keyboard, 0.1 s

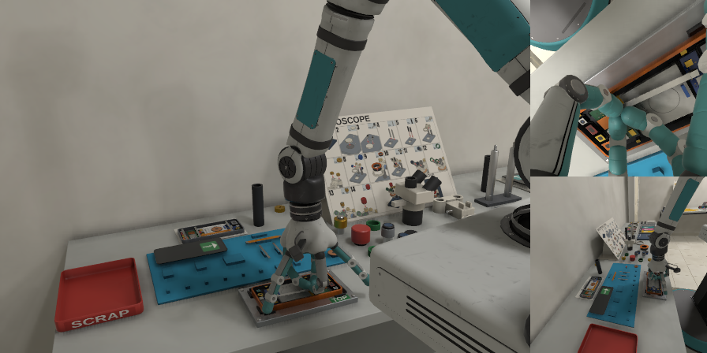R 73 476 752, 6 99 -9, -33 10 94, 2, tips 0 -8 133, 103 -33 137, 7 8 133, -6 7 133, -104 -33 137. Base. Camera 501, -1 31 95, 100 4 0

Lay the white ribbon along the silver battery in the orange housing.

> f1 q1 x2
